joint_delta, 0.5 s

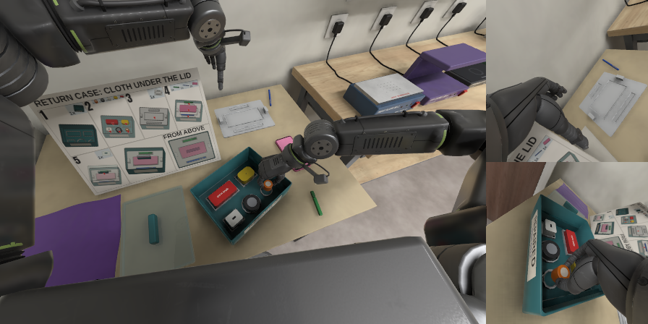R joints 93 61 -115 133 92 -38 -26, 339 -112 879, -1 1 -100, 1 100 1, 12, tips 13 22 104, 13 56 105, 6 37 52, -8 35 47, -18 35 42. L joints 112 15 -105 82 78 -67 66, 609 -5 1065, 0 0 -100, -100 9 0, 81, tips 13 10 103, 18 -89 104, 3 -90 105, -11 -90 102, -24 -88 86. Torso joints 691. Base. Camera 124 -10 1348, 54 -7 -84, -12 -99 0

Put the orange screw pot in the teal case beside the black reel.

R497499498496497503498488t502521493i503479492m500500500r500500500l500500500 B500500500
